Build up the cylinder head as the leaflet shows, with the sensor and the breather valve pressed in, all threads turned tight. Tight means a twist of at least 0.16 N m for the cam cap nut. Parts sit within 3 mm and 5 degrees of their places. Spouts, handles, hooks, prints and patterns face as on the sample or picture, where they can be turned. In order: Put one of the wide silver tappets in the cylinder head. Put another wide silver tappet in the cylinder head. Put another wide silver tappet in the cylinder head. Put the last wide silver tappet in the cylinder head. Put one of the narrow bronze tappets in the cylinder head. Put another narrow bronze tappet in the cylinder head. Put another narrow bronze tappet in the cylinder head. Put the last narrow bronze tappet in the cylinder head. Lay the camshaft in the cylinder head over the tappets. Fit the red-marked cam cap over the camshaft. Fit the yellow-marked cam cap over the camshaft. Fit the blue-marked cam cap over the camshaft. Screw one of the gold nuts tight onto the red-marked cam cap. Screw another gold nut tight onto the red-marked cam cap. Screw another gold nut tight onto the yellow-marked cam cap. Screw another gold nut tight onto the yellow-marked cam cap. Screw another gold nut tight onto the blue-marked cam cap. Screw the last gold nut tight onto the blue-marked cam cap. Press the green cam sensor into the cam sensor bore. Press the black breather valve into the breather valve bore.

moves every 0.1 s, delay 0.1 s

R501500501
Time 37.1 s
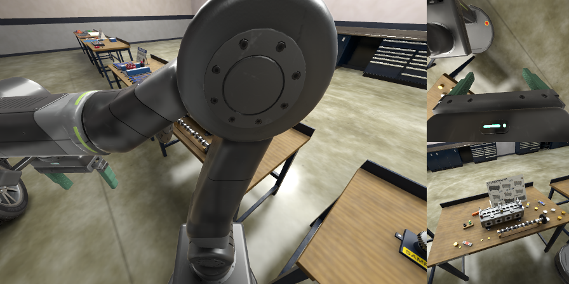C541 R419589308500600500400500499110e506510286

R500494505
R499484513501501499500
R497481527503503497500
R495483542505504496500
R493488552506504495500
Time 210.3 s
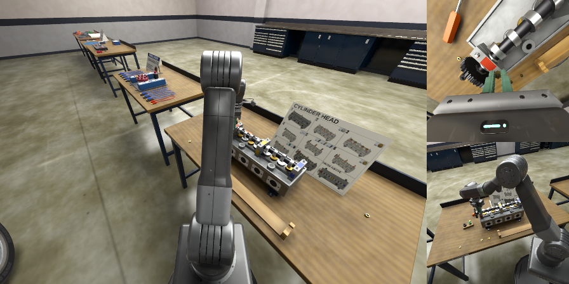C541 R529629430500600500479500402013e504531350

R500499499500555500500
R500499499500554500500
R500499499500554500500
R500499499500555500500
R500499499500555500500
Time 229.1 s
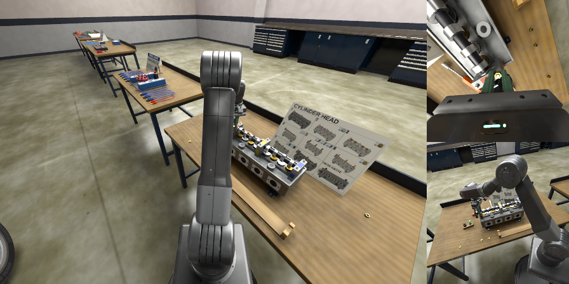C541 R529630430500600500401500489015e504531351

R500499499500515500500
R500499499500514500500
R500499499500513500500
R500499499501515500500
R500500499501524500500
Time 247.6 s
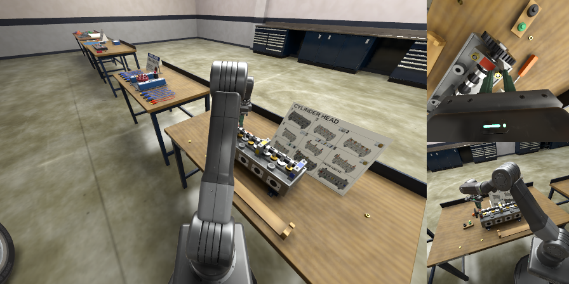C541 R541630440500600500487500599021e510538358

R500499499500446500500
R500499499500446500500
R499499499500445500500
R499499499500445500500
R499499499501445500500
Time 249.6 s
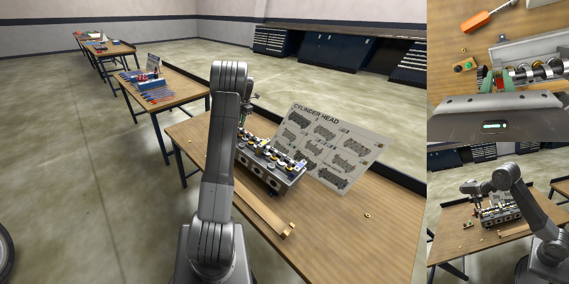C541 R541630440500600500553500415021e510538358

hold
hold
hold
hold
hold
R499499499500503500500
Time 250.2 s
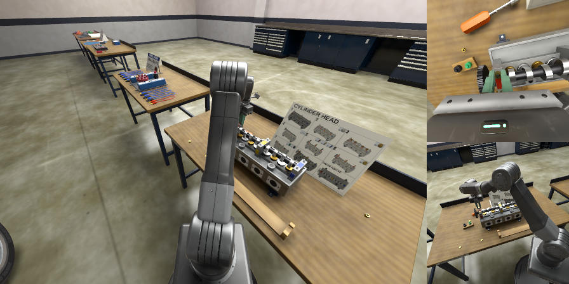C541 R541629440500600500553500415013e510538358

R499500499500518500500
R499500499500534500500
R499500499500546500500
R500500499500552500500
R500500499500554500500
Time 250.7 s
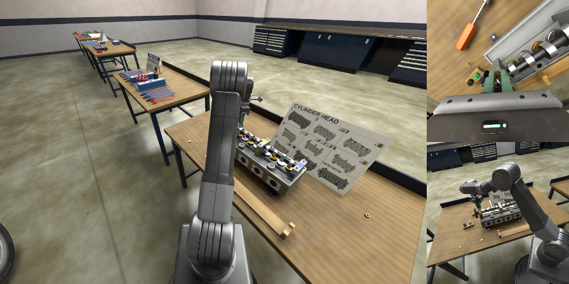C541 R541630440500600500489500401013e510538358

R500500499500554500500
R499500499500554500500
R499500499500555500500
R500500499500555500500
R500500499500555500500
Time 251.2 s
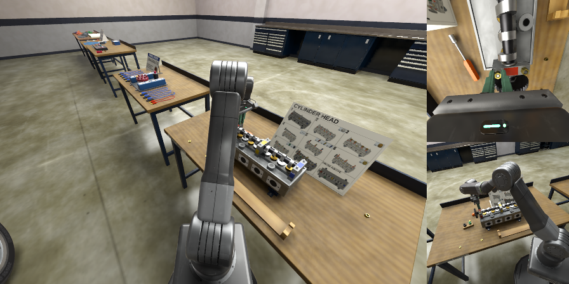C541 R541630440500600500409500460013e510538358

R500500499500555500500
R500500499500554500500
R500500499500554500500
R500500499500555500500
R500500499500555500500
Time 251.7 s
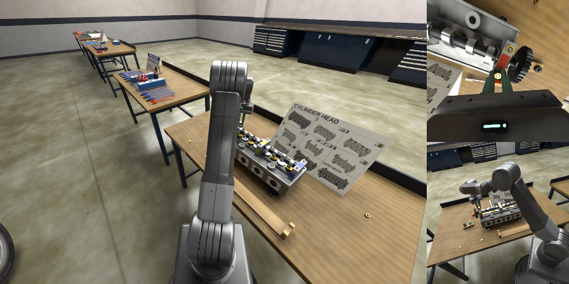C541 R541630440500600500419500559013e510538358

R500500499500554500500
R500500499500554501500
R500500499500555501500
R500500499500555500500
R500500499500555500500
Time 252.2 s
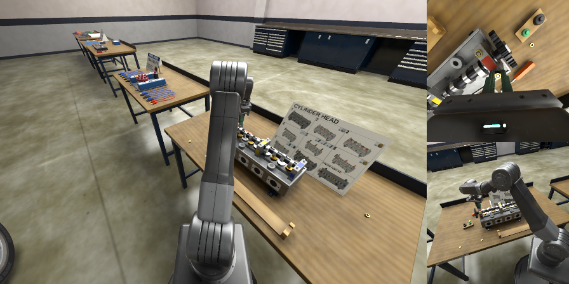C541 R541630440500600500510500599013e510538358

R500500499500555500500
R500500499500554500500
R500500498500554500500
R500500498500554500500
R500500498500549500500
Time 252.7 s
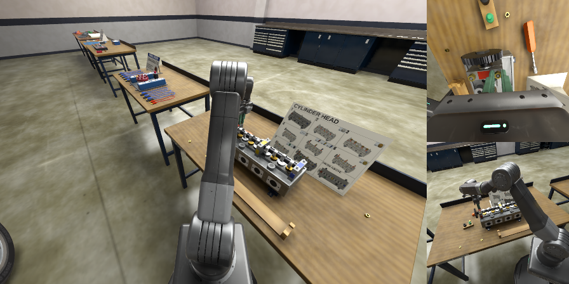C541 R541630440500600500591500541013e510538358

R500500498500541500500
R500500498500524500500
R500500498500508500500
hold
hold
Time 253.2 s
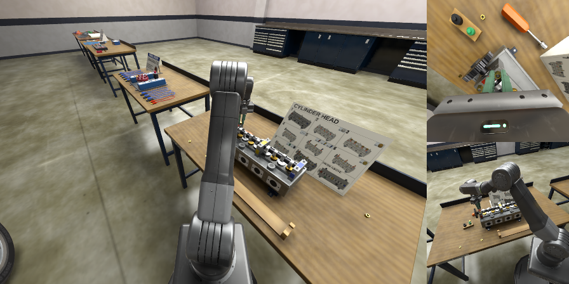C541 R541630440500600500600500503013e510538358

R500499499500500500500
hold
hold
hold
R500499499500500500510
R500499499500500500508
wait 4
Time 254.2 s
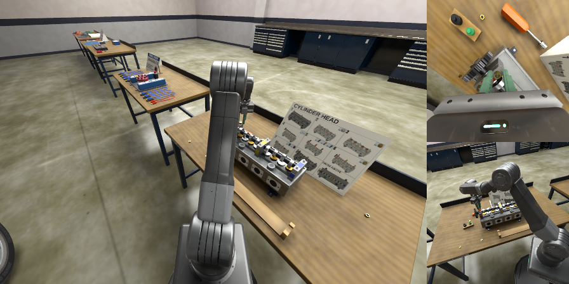C541 R541630440500600500600500503021e510538358

R499499499500497500500
R499500498500489500500
R499500498500481500500
R499499499500474500500
R500499499500466500500
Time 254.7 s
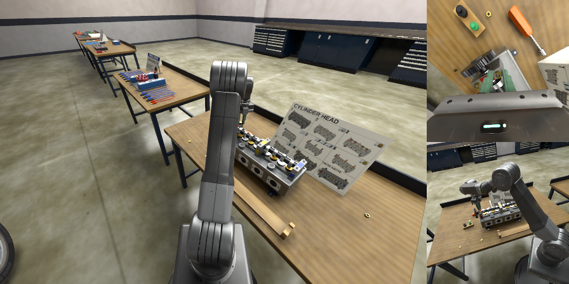C541 R541630440500600500596500529021e510538358

R500499499500456500500
R500499499500449500500
R499499499500446500500
R499499499500445501500
R499499499500445501500
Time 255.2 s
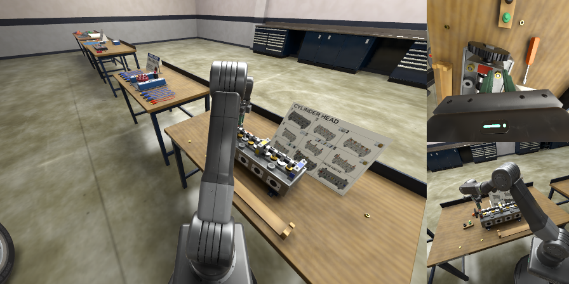C541 R541630440500600499531501595021e510538359

R500500499501446500500
R500500499501446500500
R500499499500445500500
R500499499500445500500
R499499499500446500500
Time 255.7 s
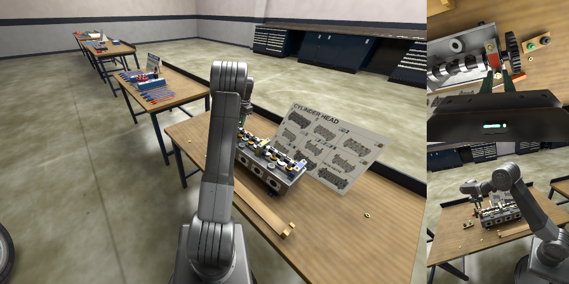C541 R541630440500600500434500575021e510538358

R499499499500446500500
R499499499500445499500
R500499499500445499500
R500499499500445500500
R500499499500446500500
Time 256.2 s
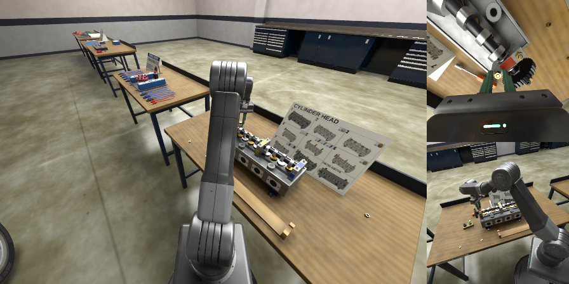C541 R541630440500600500402500480021e510538359

R499499499500446500500
R499499499500445500500
R500499499500445500500
R500499499500446500500
R499499499500446500500
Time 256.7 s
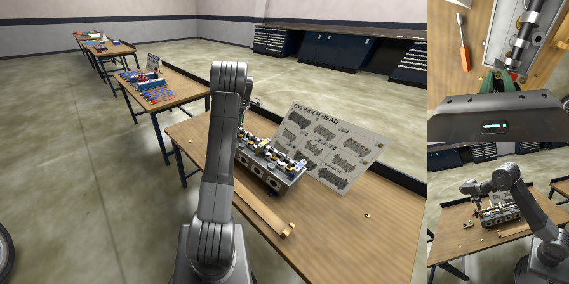C541 R541630440500600500468500405021e510538358

R499500499501445500500
R500500499501449500500
R500499499500458500500
R499499499500470500500
R499499499500485500500
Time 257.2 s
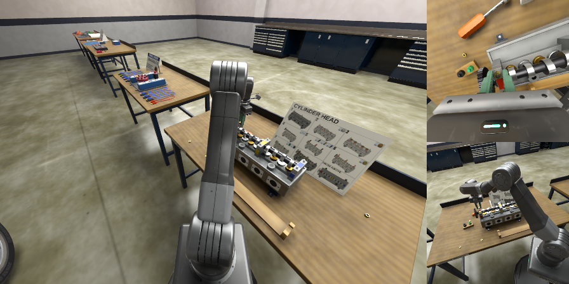C541 R541630440500600500550500413021e510538358

hold
hold
R500499499500500500479
hold
hold
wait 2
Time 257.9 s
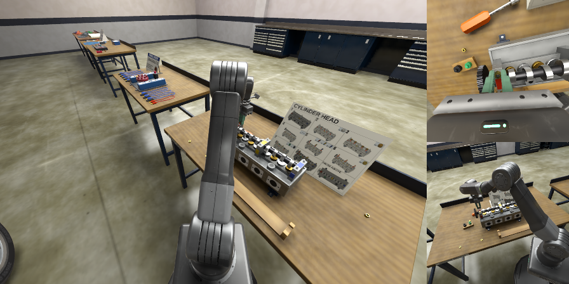C541 R541630440500600500553500415013e510538358

hold
R499499499500507500500
R499500499500523500500
R499500499500538500500
R500500499500548500500
R500500499500553500500
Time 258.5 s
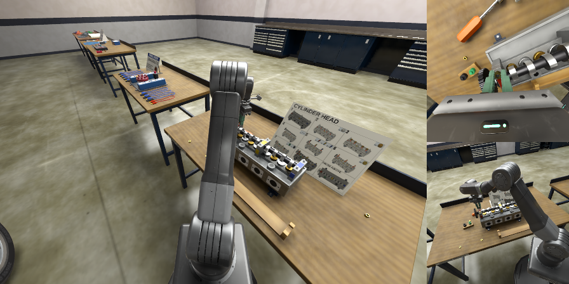C541 R541630440500600500514500401013e510538358

R500500499500555500500
R499500499500555500500
R499500499500554500500
R500500499500554500500
R500500499500555500500
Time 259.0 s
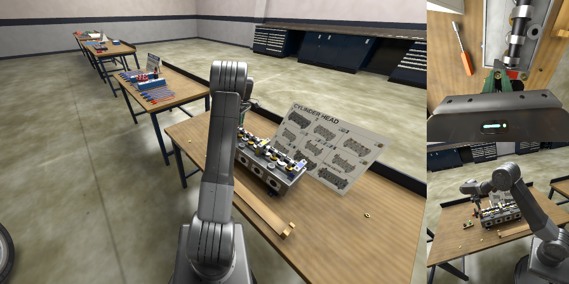C541 R541630440500600500422500438013e510538358

R500500499500555500500
R500500499500554500500
R500500499500554500500
R500500499500555500500
R500500499500555500500
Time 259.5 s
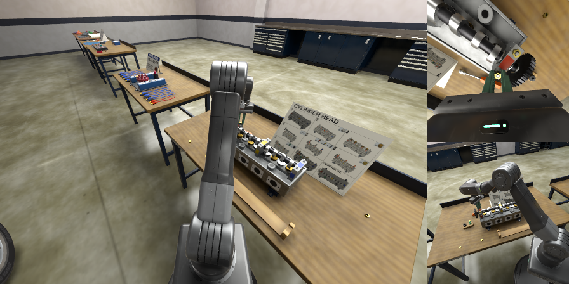C541 R541630440500600500407500537013e510538359

R500500499500555500500
R500500499500555500500
R500500499500554500500
R500500499500554500500
R500500499500555500500
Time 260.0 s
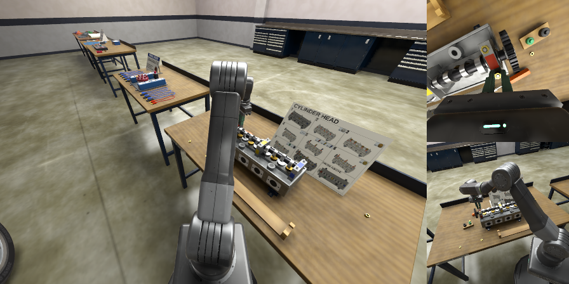C541 R541630440500600500485500599013e510538359

R500500499500555500500
R500500499500555500500
R500500499500554500500
R500500498500554500500
R500500498500553500500
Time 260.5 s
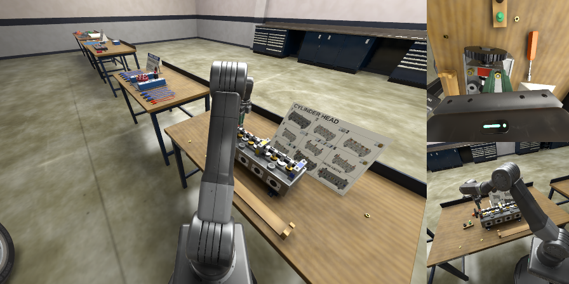C541 R541630440500600500578500563013e510539359

R500500498500548500500
R500500498500537500500
R500500498500519500500
hold
hold
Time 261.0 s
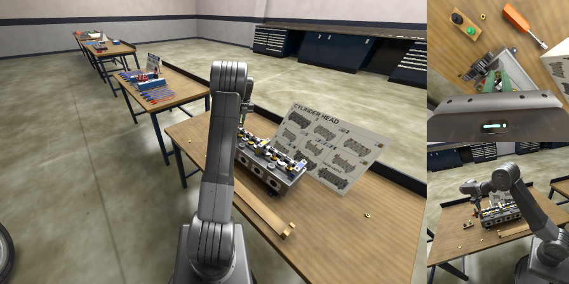C541 R541630440500600500600500503013e510538358

R500499499500500500500
hold
hold
hold
R500499499500500500510
R500499499500500500508
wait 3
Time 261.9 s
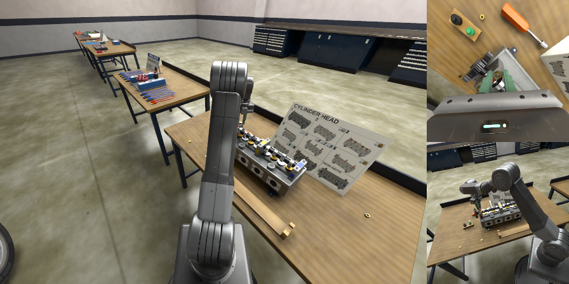C541 R541630440500600500600500502023e510539359

R499500499500495500500
R499500498500487500500
R499499498500479500500
R499499499501472500500
R499499499501462500500
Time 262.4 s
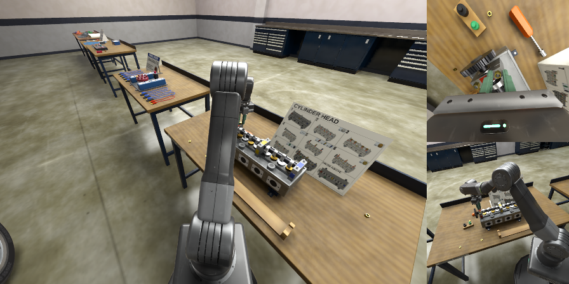C541 R541630440500600500595500532021e510538358

R500499499500453500500
R500499499500448500500
R500500499500446500500
R499499499500445500500
R499499499500445500500
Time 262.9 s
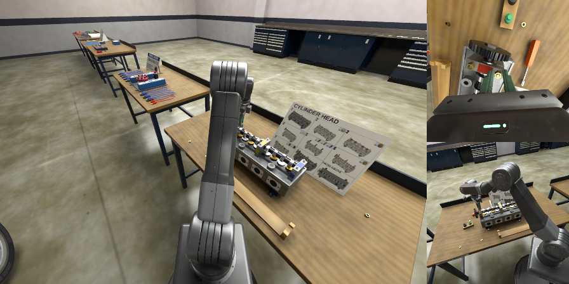C541 R541630440500600500526500597021e510538359

R500499499500445500500
R500499499500445500500
R500499499500446500500
R499500499500446500500
R499500499500445500500
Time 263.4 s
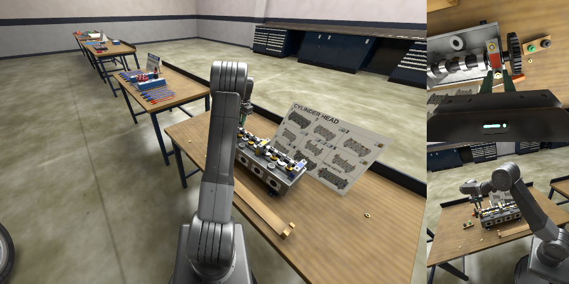C541 R541630440500600499430500571021e510539359

R499499499500445500500
R500499499500446500500
R500499499500446500500
R500499499501445500500
R499499499501445500500
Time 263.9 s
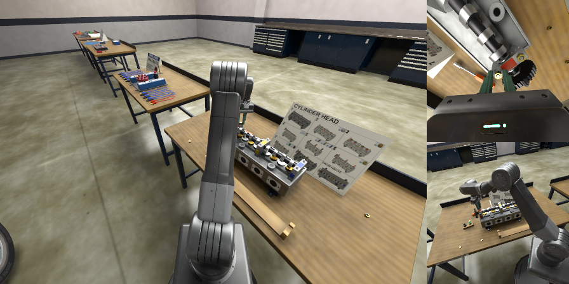C541 R541630440500600500403500475021e510538358

R499499499500446500500
R499499499500446500500
R500500499500445500500
R500499499500445500500
R500499499500445500500
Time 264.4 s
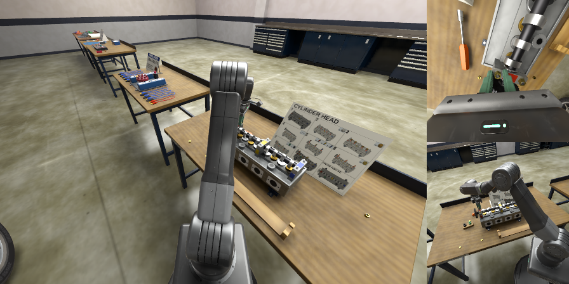C541 R541630440500600500473500404021e510538359

R499499499501446500500
R499499499501452500500
R500499499500460499500
R500499499500474499500
R499499499500490500500
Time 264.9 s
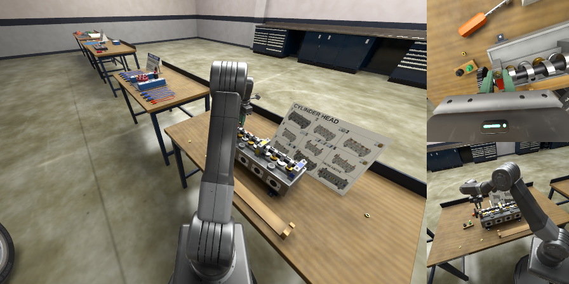C541 R541630440500600500551500414021e510538358

hold
R500500499500500500479
hold
hold
hold
hold
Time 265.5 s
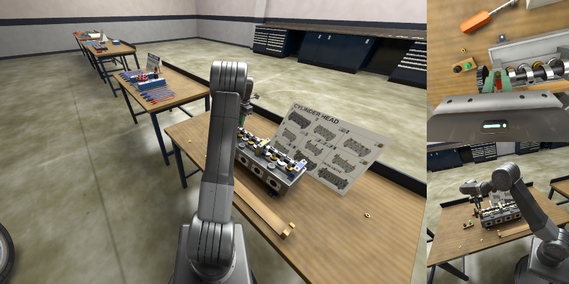C541 R541630440500600500553500415013e510538358

hold
hold
R500499499501508500500
R500499499501521500500
R500499499500535500500
R500499499500547500500
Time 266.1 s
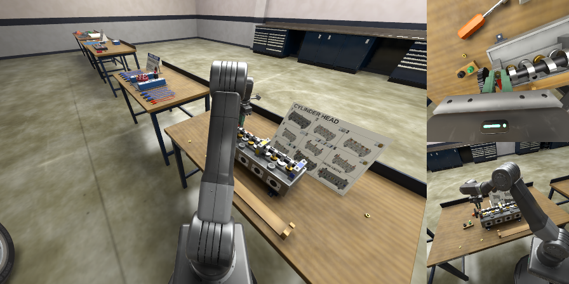C541 R541630440500600500524500403013e510538358

R500499499500553500500
R500499499500555500500
R499499499500555500500
R499499499500556500500
R499499499500556500500
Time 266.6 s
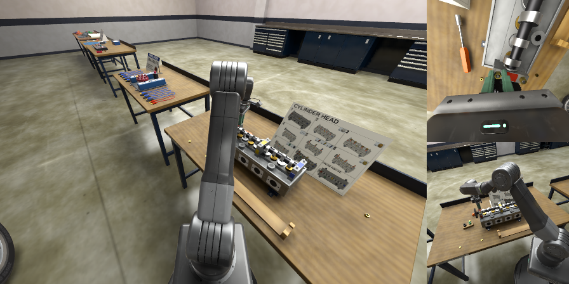C541 R541630440500600500430500428016e510538359

R500499499500556500500
R500500499500555500500
R500500499500555500500
R500500499500556500500
R500500499500555500500
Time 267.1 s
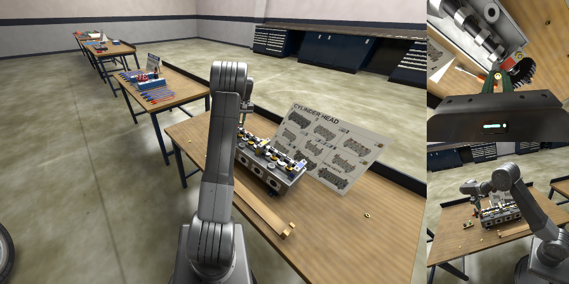C541 R541630440500600500403500525016e510539359

R500500498500555500500
R500500498500556500500
R500500498500555500500
R500500499500555500500
R500500499500556500500
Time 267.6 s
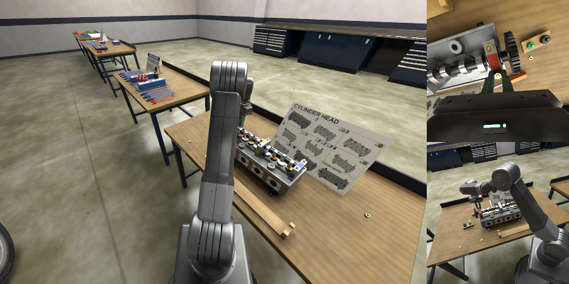C541 R541630440500600500472500596016e510538358

R500500499500556500500
R499500499500555500500
R499500499500555500500
R499500499500555500500
R500500499500556500500
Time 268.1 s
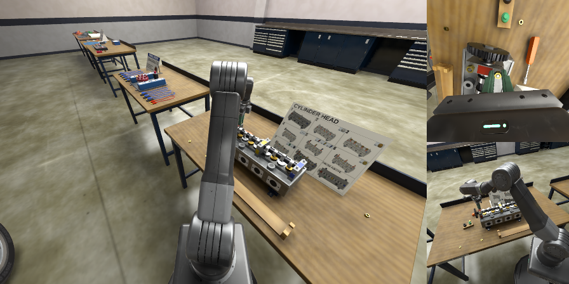C541 R541630440500600500569500572016e510538359

R500500498500550500500
R500500499500539500500
R499500499500525500500
hold
R500500499500503500500
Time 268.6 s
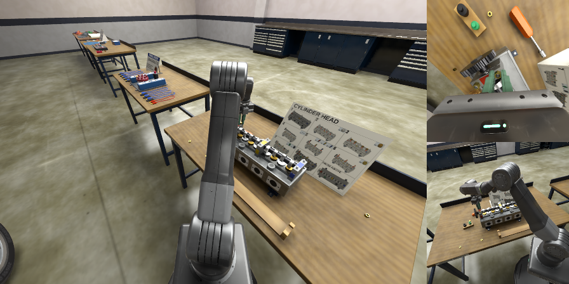C541 R541630440500600500598500520014e510538359

hold
R500500499500501500510
R500500499500501500508
hold
hold
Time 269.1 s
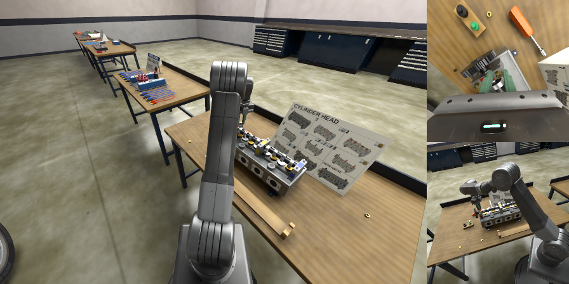C541 R541630440500600500598500519023e510538359

hold
R499500499500495500500
R499500499500487500500
R499500499500479500500
R499500499500472500500
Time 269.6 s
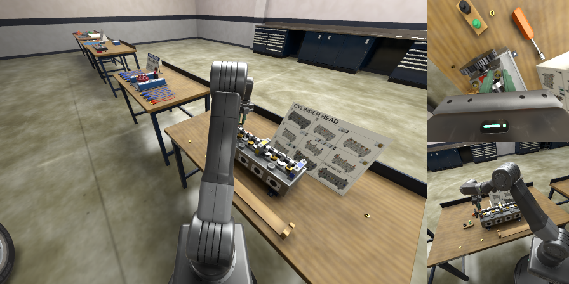C541 R541630440500600500593500536021e510538359

R499500500500462501500
R499500500500452501500
R499500500501453500500
R498500499501461500500
R498500499500475500500
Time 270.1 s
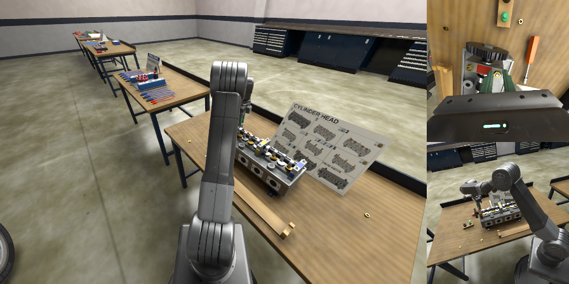C541 R541630440500600500541500591021e510538359

R499500499500489500500
hold
R499500499500500500479
hold
hold
hold
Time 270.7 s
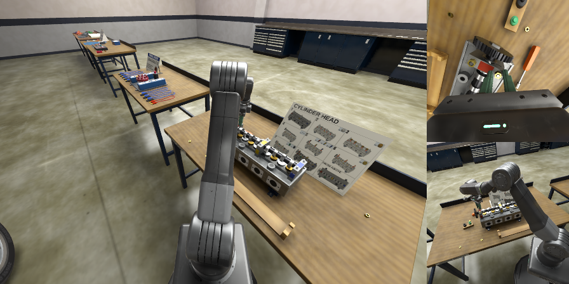C541 R541630440500600500532500595018e510538359

hold
hold
hold
R500500499500509500500
R500500499500523500500
R500500499500523500500
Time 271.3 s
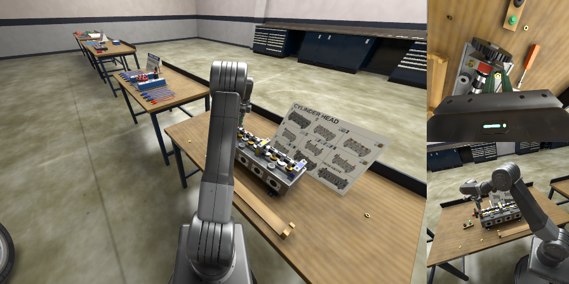C541 R541630440500600500546500589014e510538359

R500500499500512500500
hold
hold
R500500499500501500510
R500500499500501500508
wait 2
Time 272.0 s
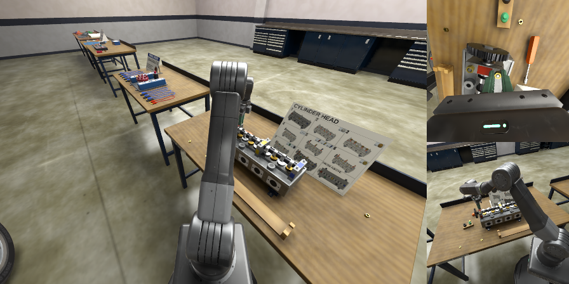C541 R541630440500600500554500584014e510539359

hold
R500500499
hold
hold
R499488497500497500500
R495476493500493500500
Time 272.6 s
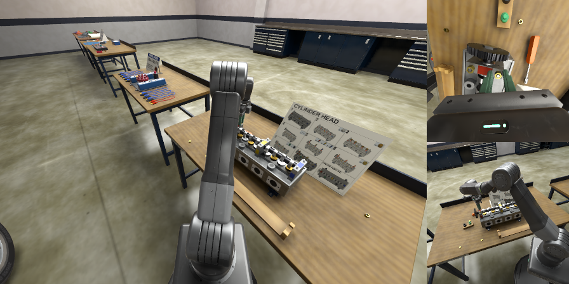C541 R541629439500600500553501585022e510538358

R483474480500483500500
R472482468500473500500
R467491463500467500500
R466500465500463500510
R466507471500462500500
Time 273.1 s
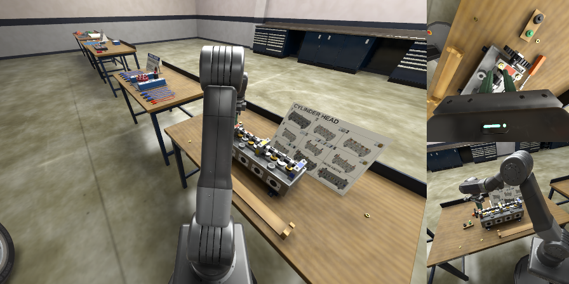C541 R526621424500600500504500600022e503526343

R466512477500463500500
R466517483500463500500
R467520488500462501500
R468521493500462501500
R469523496500462500500
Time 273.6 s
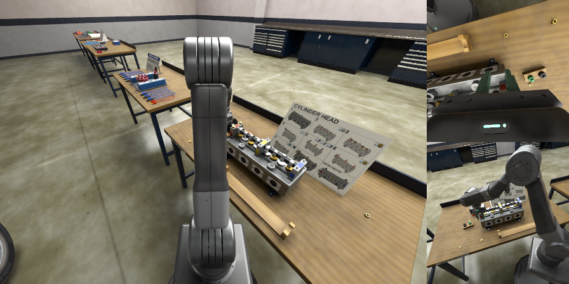C541 R508631416500600500437500577032e495523339

R470526497500462500500
R471530497500463500500
R475535498500463500500
R478539498500463500500
R483544499500464501500
